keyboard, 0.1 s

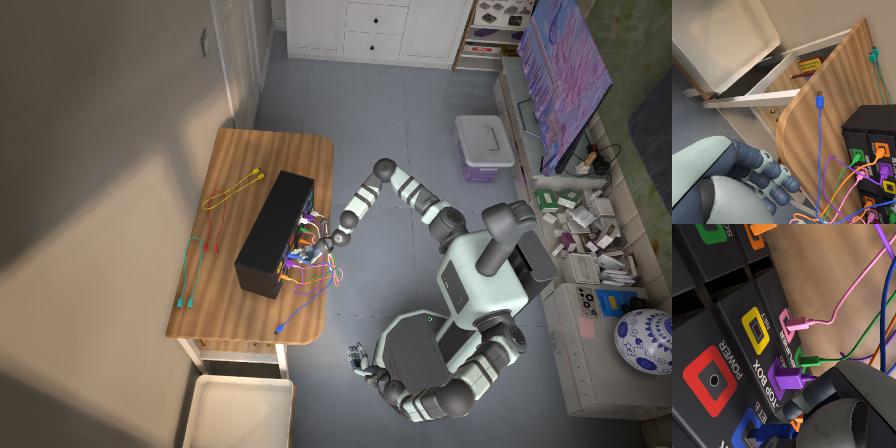R -82 1481 835, -99 -3 -12, -1 99 -13, 2, tips 7 29 105, 13 49 107, 6 37 53, -8 36 47. L 146 1471 478, -30 -8 95, 49 -87 8, 24, tips 12 -21 104, 18 -58 106, 3 -57 105, -10 -58 102. Base. Camera 1658, 5 83 55, 100 -5 0

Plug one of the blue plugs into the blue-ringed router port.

R> a2 r1 w1 x2 L> x1
